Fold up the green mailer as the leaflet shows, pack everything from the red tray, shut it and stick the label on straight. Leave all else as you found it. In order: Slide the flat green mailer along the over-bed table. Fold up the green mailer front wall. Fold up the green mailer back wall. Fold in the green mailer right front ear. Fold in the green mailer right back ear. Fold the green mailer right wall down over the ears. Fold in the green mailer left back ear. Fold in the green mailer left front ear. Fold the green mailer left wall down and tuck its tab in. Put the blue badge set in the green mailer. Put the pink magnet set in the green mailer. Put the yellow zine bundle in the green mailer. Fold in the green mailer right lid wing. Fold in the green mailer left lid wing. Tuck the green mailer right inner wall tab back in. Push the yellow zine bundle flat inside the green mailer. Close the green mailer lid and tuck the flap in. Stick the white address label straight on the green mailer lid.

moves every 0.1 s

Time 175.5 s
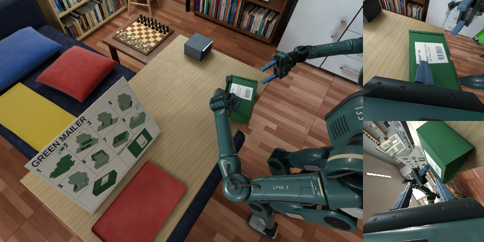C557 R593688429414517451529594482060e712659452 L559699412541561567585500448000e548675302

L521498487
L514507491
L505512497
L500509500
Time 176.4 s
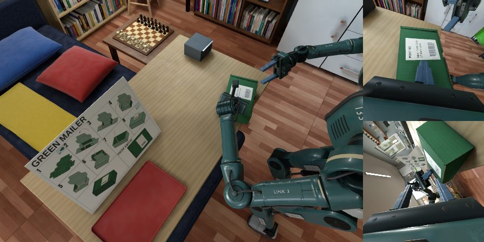C557 R593688429415517451529594482061e712659452 L565698406541561567585500448000e548676296

L487461460500500500540
L484470452500500500540
L482474448500501500540
L484476451500501500540
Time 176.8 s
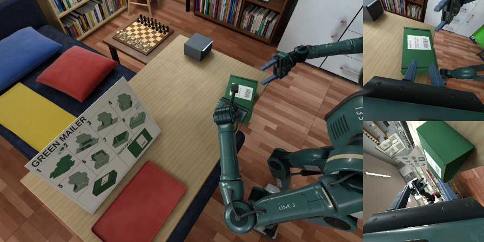C557 R593688429415517451529594482070e712659452 L559685390540562568586500449031e545669278

L490485470500501500535
L497495490
hold
hold
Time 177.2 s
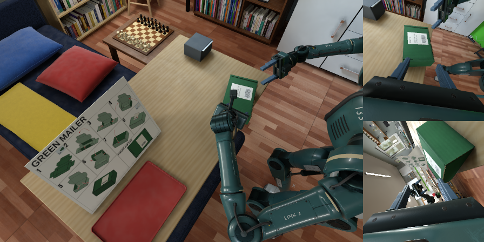C557 R593688429415517451529594482070e712659452 L556680379541562567585501448067e546666271

L503505518500497500460
L506511536500494500460
L508513544500494500460
L507512543500494500460
